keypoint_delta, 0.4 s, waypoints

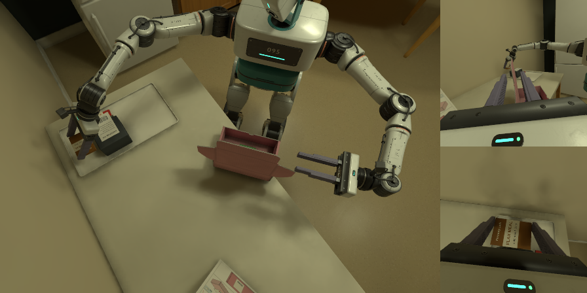R -529 904 377, -52 78 -34, -54 0 84, 99. L 258 754 261, -96 0 27, 27 0 96, 37. Base. Camera 1808, 1 92 38, 100 -1 0

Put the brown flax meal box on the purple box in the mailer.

R651494525530500497504500466 L499500500501499500501500500 B500500500
